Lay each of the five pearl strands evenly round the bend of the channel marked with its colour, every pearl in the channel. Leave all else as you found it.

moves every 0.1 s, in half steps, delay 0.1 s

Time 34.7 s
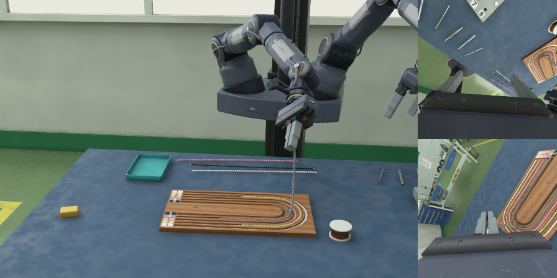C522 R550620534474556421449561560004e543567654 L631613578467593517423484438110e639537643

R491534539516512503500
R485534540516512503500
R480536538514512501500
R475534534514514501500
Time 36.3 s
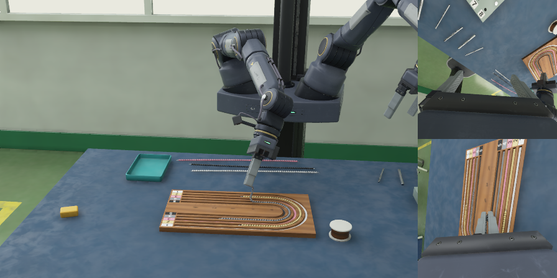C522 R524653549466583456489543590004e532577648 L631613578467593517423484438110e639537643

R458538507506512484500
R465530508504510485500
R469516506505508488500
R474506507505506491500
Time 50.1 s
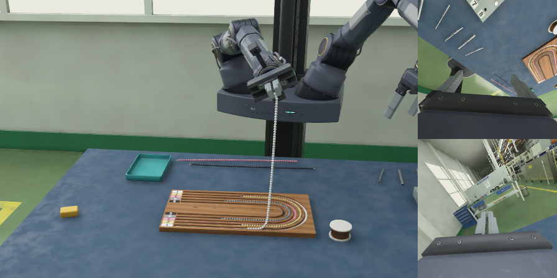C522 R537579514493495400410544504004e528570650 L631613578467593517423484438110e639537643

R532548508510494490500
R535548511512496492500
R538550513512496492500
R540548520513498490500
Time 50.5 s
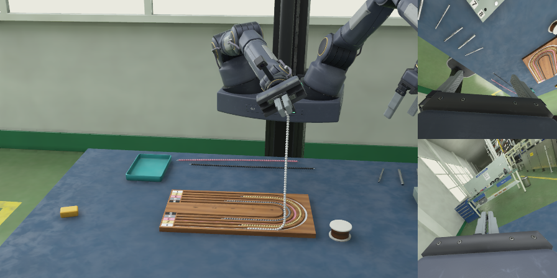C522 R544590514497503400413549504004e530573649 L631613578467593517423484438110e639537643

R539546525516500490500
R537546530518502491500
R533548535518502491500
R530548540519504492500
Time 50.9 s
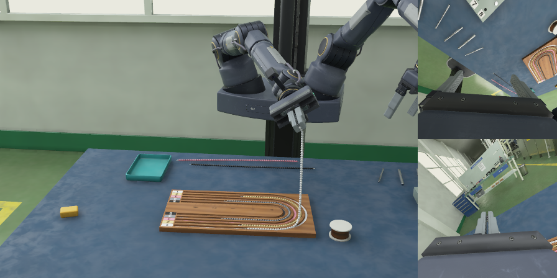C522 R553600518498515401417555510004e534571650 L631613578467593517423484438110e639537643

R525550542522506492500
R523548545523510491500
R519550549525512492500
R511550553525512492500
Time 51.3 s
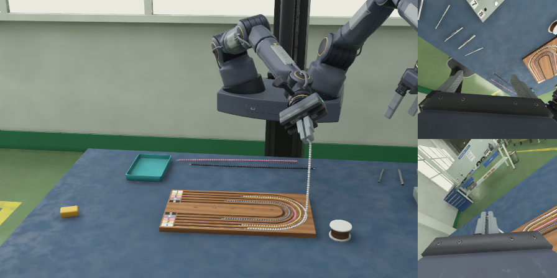C522 R559611526495530405421557522004e536567652 L631613578467593517423484438110e639537643

R504550552526514490500
R498550553528518492500
R494550552528520492500
R488550552528522492500
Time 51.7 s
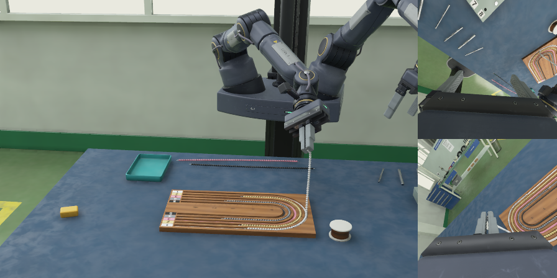C522 R560622536487548413428556541004e535564653 L631613578467593517423484438110e639537643

R481550552526524490500
R475548549526526490500
R470548546526528490500
R466550542524528489500
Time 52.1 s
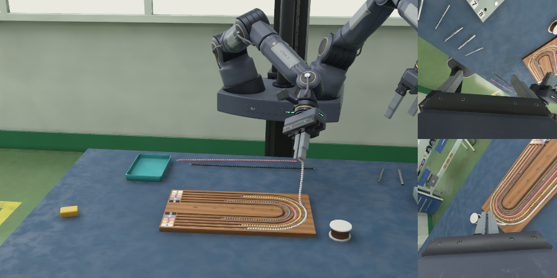C522 R557633547478564427441551563004e534564652 L631613578467593517423484438110e639537643

R460552540524530486500
R458548535523532485500
R455548530521532484500
R456552526520532482500
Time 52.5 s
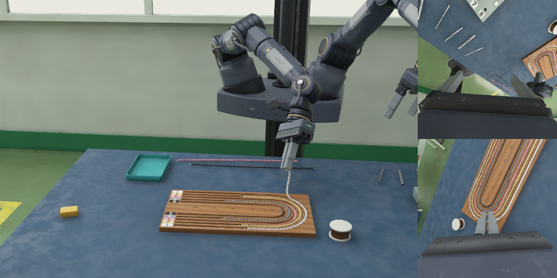C522 R550644554470578445461542582004e531568650 L631613578467593517423484438110e639537643

R452550520517532483500
R453546516515532484500
R454544512513530485500
R458538507510524488500
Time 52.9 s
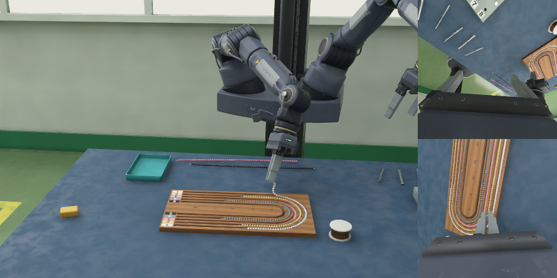C522 R540654558470588463487534593004e527577648 L631613578467593517423484438110e639537643

R463530504507520488500
R471518504505518491500
R474508507505514494500
R478500505503510497500
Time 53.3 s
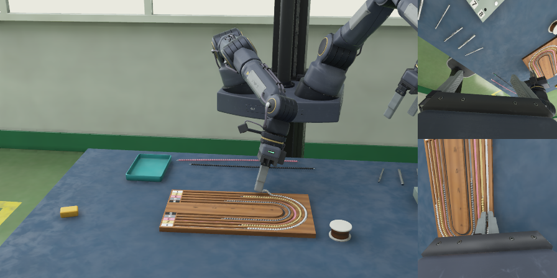C522 R533661559473593474505528596004e524585646 L631613578467593517423484438110e639537643

R483496504502506501500
R492496504500504503500
hold
hold
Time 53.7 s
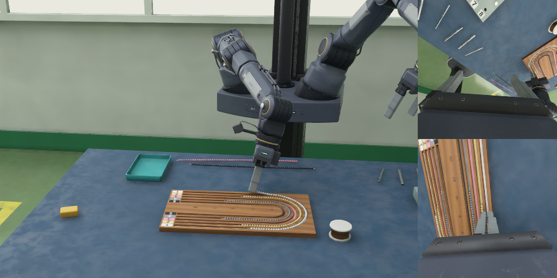C522 R529662559472593477510527596004e524586646 L631613578467593517423484438110e639537643

R499498504500500500510
R499498504498500499509
hold
R497498503500500500500
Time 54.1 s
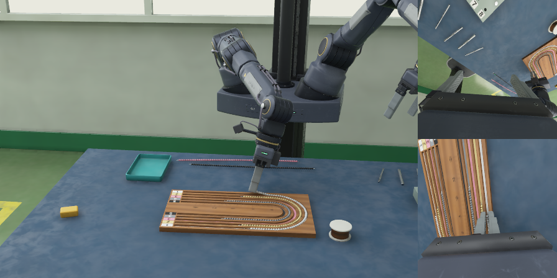C522 R530662559472593477510527596013e524586646 L631613578467593517423484438110e639537643

R497496503
R496488507
R489478514501500498500
R473472532503500497500
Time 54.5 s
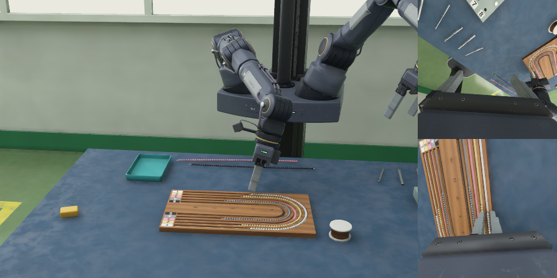C522 R529660560472593477510527596013e523585646 L631613578467593517423484438110e639537643

R458472551505500494500
R442474571508500491500e409420526
R433482585510500488500e400428534
R425488594511500486500e398436543
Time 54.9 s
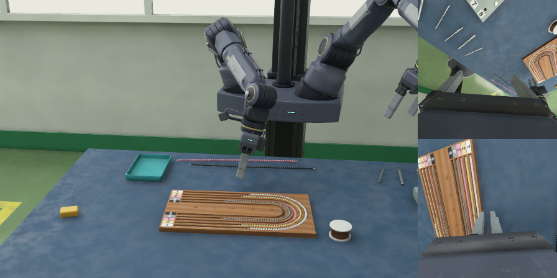C522 R519655572477595481511522597013e510570649 L631613578467593517423484438110e639537643

R422492599513500485500e403446549
R418496603513500485500e403456555
R418500603514500483500
R422504599514500483500
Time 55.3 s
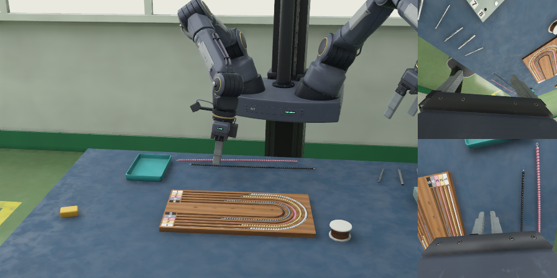C522 R503654592487598489513513598013e489557660 L631613578467593517423484438110e639537643

R428508591513500485500
R441510578512500489500
R450512565510500490500
R465514546506500492500e463508524
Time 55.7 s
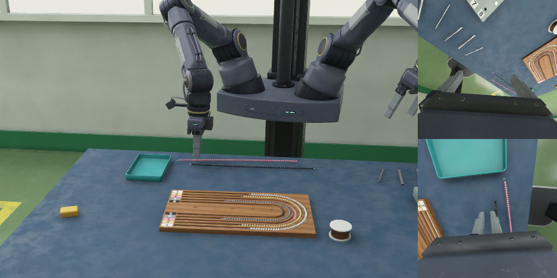C522 R489656610497600497514503599013e474552672 L630613578467593517423484438110e639537643

R480512528504500495500
R490508515503500497500
hold
hold
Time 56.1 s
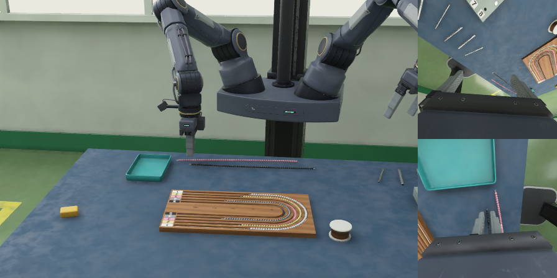C522 R485658615500600500514500599013e468553676 L630613578467593517423484438110e639537643

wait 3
R500500500
R501500498
hold
hold
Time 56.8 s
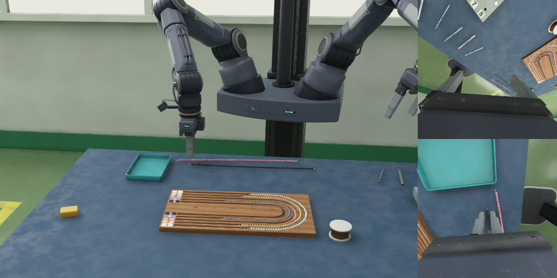C522 R485658614500600500514500599013e468553676 L630613578467593517423484438110e639537643

hold
R499512502
R498526499
R498536499
R500534500
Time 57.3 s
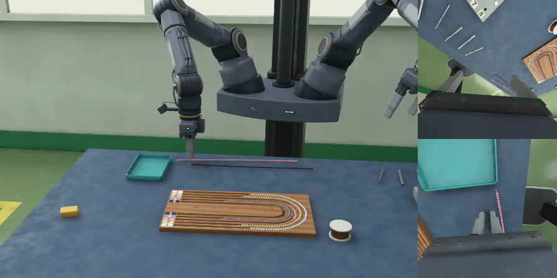C522 R485661614500600500514500599013e468555675 L630613578467593517423484438110e639537643

R502524501
R500514503
R499504502
hold
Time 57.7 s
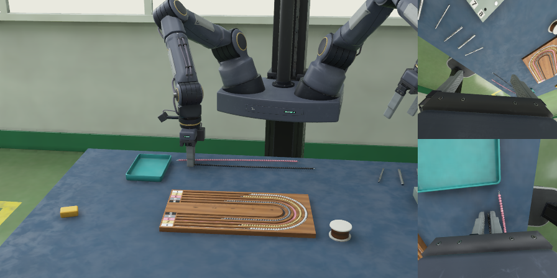C522 R485667614500600500514500599013e469558672 L630613578467593517423484438110e639537643

R499500502500500500487
hold
hold
hold
hold
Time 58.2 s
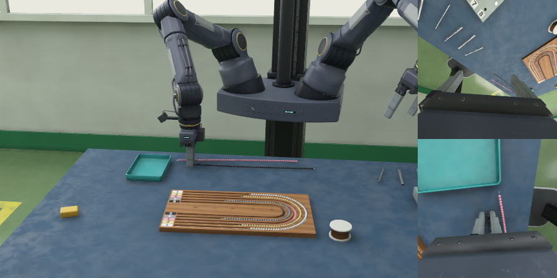C522 R485667614500600500514500599006e468558672 L630613578467593517423484438110e639537643

hold
hold
R502498501
hold
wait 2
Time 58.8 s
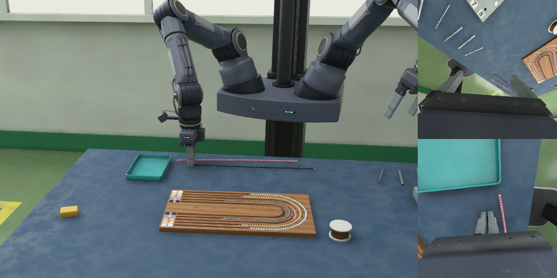C522 R485667614500600500514500599004e469558672 L630613578467593517423484438110e639537643

R499494502498496506500
R502490501496490515500
R506482499494484521500
R507474498491480524500
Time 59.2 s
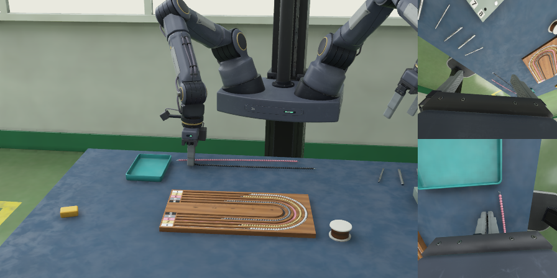C522 R486666614494600498509503600004e471556672 L630613578467593517423484438110e639537643

R510462498490476528500e540462499
R513450497490474531500
R517438498490472531500
R521428497490470531500
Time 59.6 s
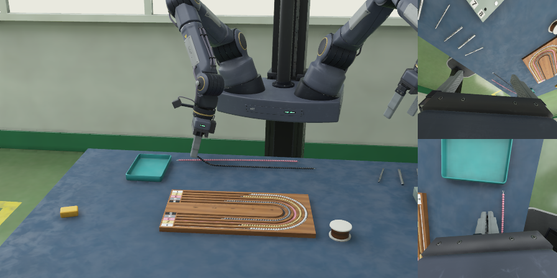C522 R488657613475596488490509599004e479548672 L630613578467593517423484438110e639537643

R525416495489468530500
R528404494489468530500
R529396496488468527500
R532392495489470522500e519452549
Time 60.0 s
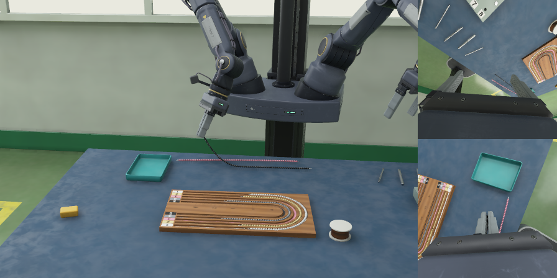C522 R493639611459587473465512593004e489535677 L631613578467593517423484438110e639537643

R535384495488470518500e510454557
R535382495489472514500
R537380496487472510500
R537380496488474505500
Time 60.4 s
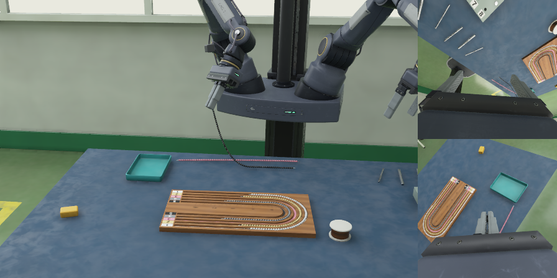C522 R501614610457579456444514581004e493525689 L631613578467593517423484438110e639537643

R534386497490476502500
R532388495490476500500
R531394494490476497500
R528404497492478494500
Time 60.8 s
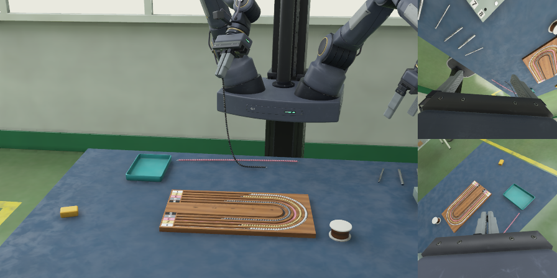C522 R509590608465574443430520568004e492518704 L631613578467593517423484438110e639537643

R523416498492478491500
R521424497493478489500
R513440490495482488500
R506450479494484485500
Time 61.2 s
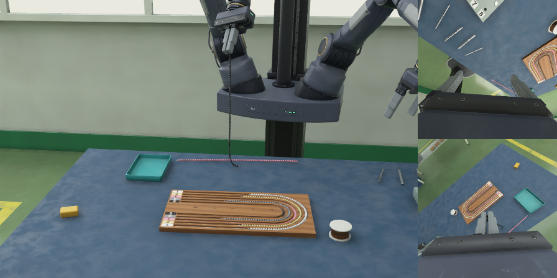C522 R514573607479573435421527556004e491516714 L631613578467593517423484438110e639537643

R498462470494486485500
R492470462494486485500
R482482452494488485500
R474488440491492485500
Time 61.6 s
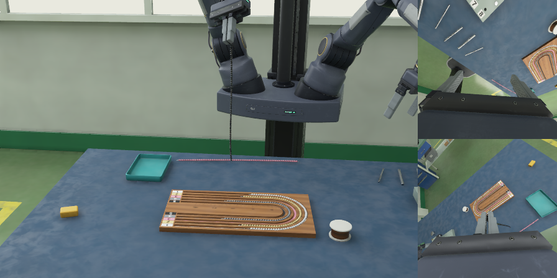C522 R513566600494572431420538546004e488517714 L631613578467593517423484438110e639537643

R467496424490496487500e475526446
R460498410489498485500
R453500402486502486500
R453498399485504487500
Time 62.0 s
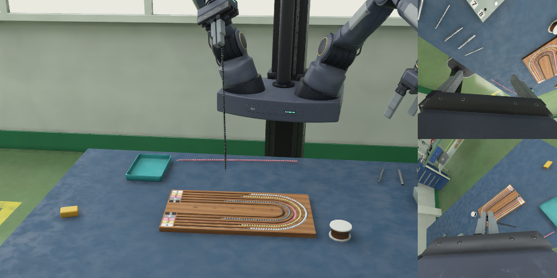C522 R506565582504567426423549541004e484522704 L630613578467593517423484438110e639537643

R453496397483508489500
R453496394480510489500
R453498397479512491500
R453498399479512491500
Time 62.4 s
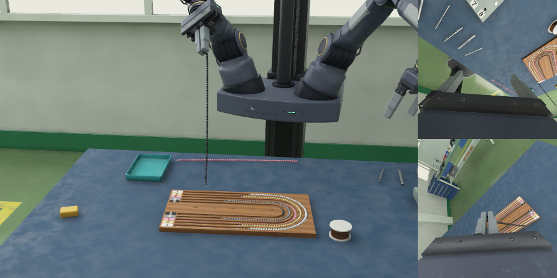C522 R496565560505558419430560539004e481531688 L630613578467593517423484438110e639537643

R458498409481512492500
R465498422482514493500
R473496439484514494500
R477496453485512496500
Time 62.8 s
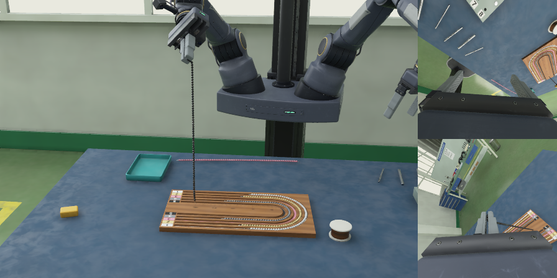C522 R487566541500547412437569537004e484543673 L630613578467593517423484438110e639537643

R481498464487510497500
R486498470491508498500
R489498478494506498500
R493496486496504499500
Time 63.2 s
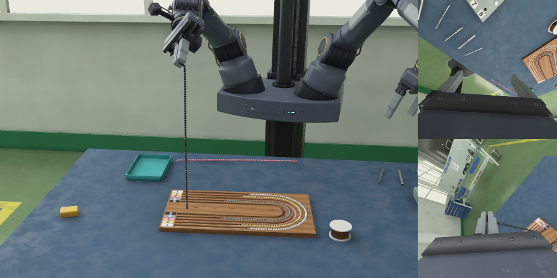C522 R483565533495540409441573535004e487549666 L631613578467593517423484438110e639537643

R495496496
hold
hold
hold
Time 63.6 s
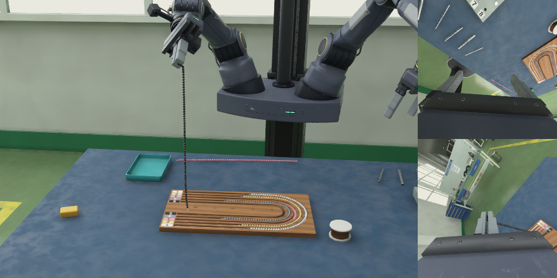C522 R483565531494539408442573535004e489551664 L631613578467593517423484438110e639537643

hold
R498498506
hold
R498498506
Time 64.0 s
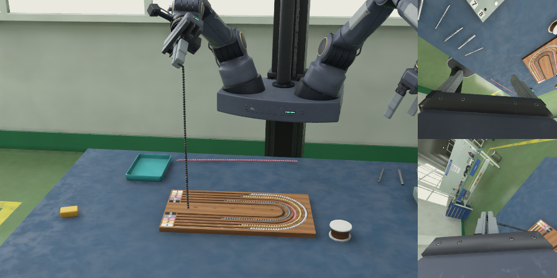C522 R483565532494539408442573535004e489551664 L631613578467593517423484438110e639537643

hold
hold
hold
hold
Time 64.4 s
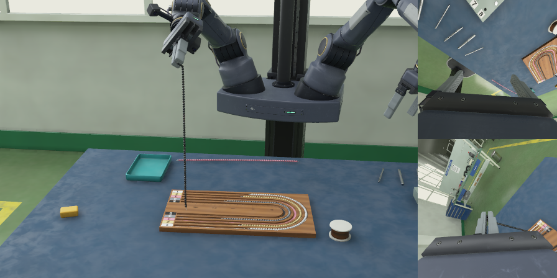C522 R483565532494539408442573535004e488551664 L631613578467593517423484438110e639537643

hold
R502498504
R506500502500502500500
R510502503
R516504503500504500500
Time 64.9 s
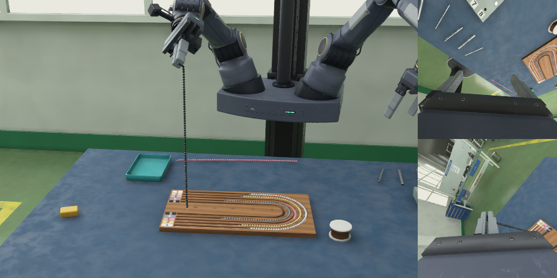C522 R483565532493539408442573536004e489551664 L630613578467593517423484438110e639537643

R519506502
R522508502503504500500e512504492
R527510502
R531510500503502500500
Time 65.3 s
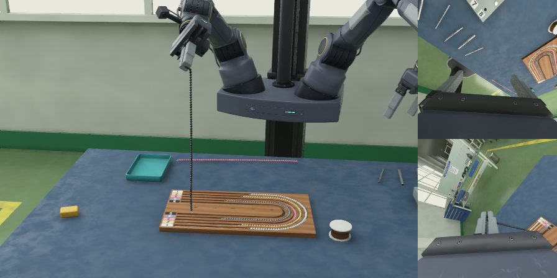C522 R488567531491540409443573538004e491550664 L631613578467593517423484438110e639537643

R536510501502502501500
R536508501502504501500
R537506502
R540508502503502500500
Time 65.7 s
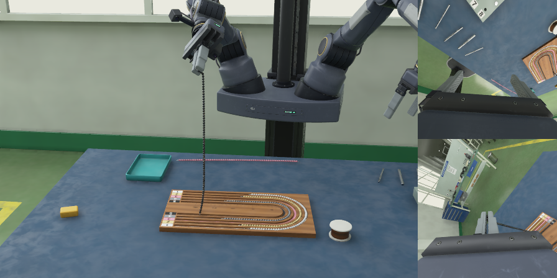C522 R495569531489541410443572540004e496549662 L631613578467593517423484438110e639537643

R538508500
R538508500500502500500
R537508502
R537510502500502500500
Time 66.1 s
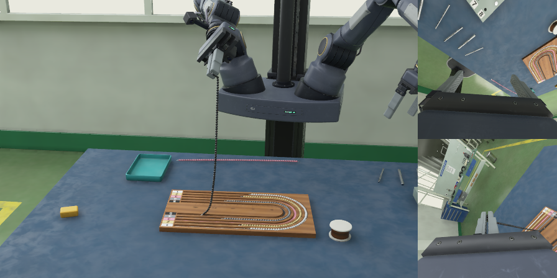C522 R504572530488542410444572541004e502548661 L631613578467593517423484438110e639537643

R536510501500504500500
R531516500
R528526500503502500500
R527538502504502501500
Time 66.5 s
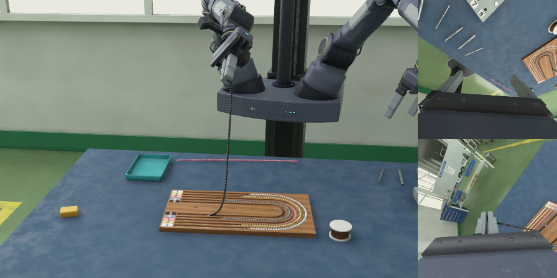C522 R511575529486542411444571543004e508548660 L631613578467593517423484438110e639537643

R530546501504502501500
R530548501504502501500
R533550501504502501500
R533548501504500501500
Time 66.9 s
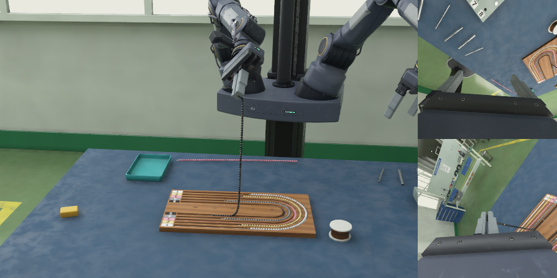C522 R518585529484546412445569546004e513551658 L631613578467593517423484438110e639537643

R540550502504500501500
R544548500503500500500
R547548500503500500500
R545546498
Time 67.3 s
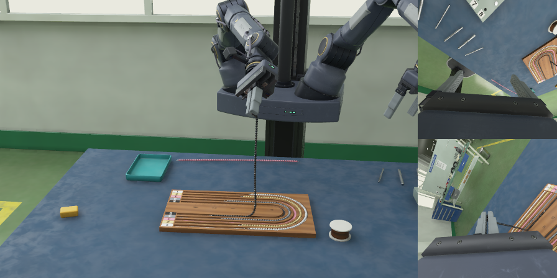C522 R527596528484548414444568548004e519555655 L631613578467593517423484438110e639537643

R541544500
R540540502500502500500
R536534504
R536532504
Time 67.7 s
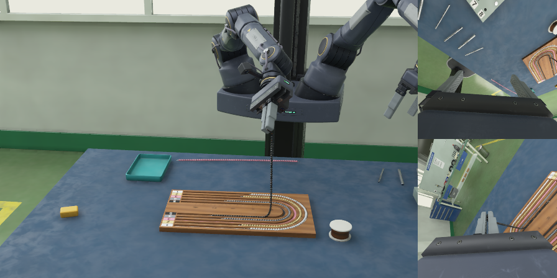C522 R536605527483549414445567549004e526560653 L631613578467593517423484438110e639537643

R531530507502502501500
R527528512503504500500
R527528517504504501500e515518497
R521528522506506502500
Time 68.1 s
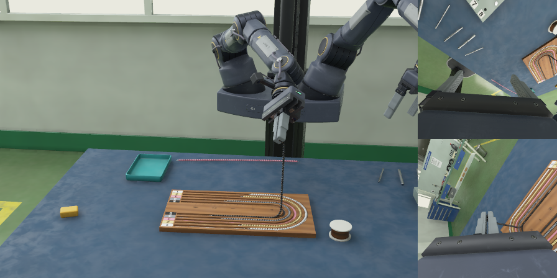C522 R542612528481550415446566551004e532565652 L631613578467593517423484438110e639537643

R517528527509506502500
R516528531510508500500
R508528535512508502500
R502528535512510502500
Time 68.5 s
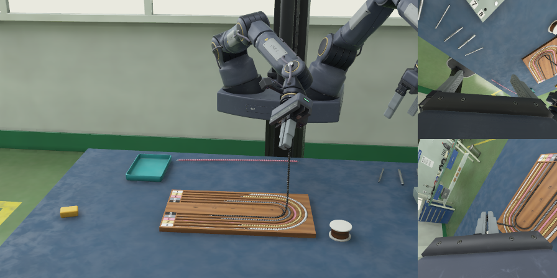C522 R547618533477555420448562558004e535565652 L631613578467593517423484438110e639537643

R496528536512510502500
R492530535512510502500
R483528533513512503500
R477526531513512503500
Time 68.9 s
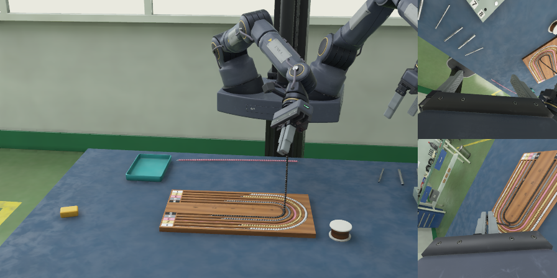C522 R546625540470561427451556567004e537564653 L631613578467593517423484438110e639537643

R473528527512512502500
R468530523509512502500
R466530516507514501500
R464528509507514498500
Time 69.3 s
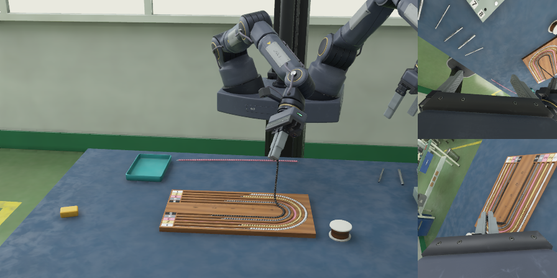C522 R540631545463566435457550575004e537565653 L631613578467593517423484438110e639537643

R463528501504512495500
R461530497504512493500
R460534498503512490500
R459536503503512487500
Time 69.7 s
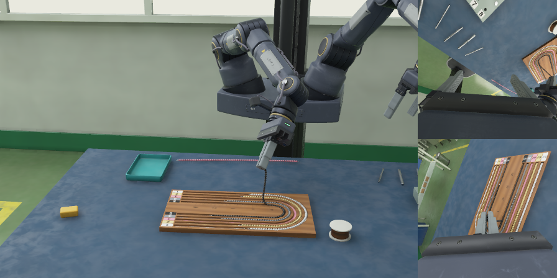C522 R532638544460570441466548581004e534570650 L631613578467593517423484438110e639537643

R457542506506514484500
R455544507507514482500
R454548509507514482500
R454550509505514481500
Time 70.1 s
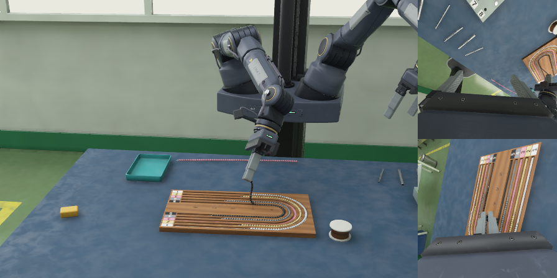C522 R523647545463577448480548585004e528576648 L631613578467593517423484438110e639537643

R451550509505514481500
R454544509504514483500
R460536508504512485500
R465528508504510485500
